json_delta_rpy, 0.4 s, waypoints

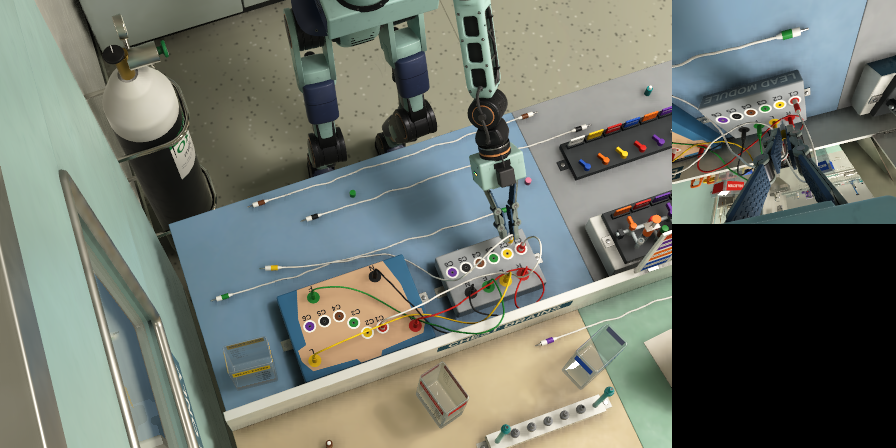R 684 102 976, 64 1 -77, -2 100 0, 10. Base. Camera 1317 -436 2838, -38 10 -92, 31 95 -2

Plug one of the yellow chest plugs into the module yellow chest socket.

{"arm": {"position": {"x": 4.7, "y": 0.7, "z": -29.1}, "rotation": {"roll": -0.1, "pitch": 0.0, "yaw": -0.1}, "grip": 0.00}, "base": {"forward": -0.2, "left": 0.2, "turn_left": 0.0}}
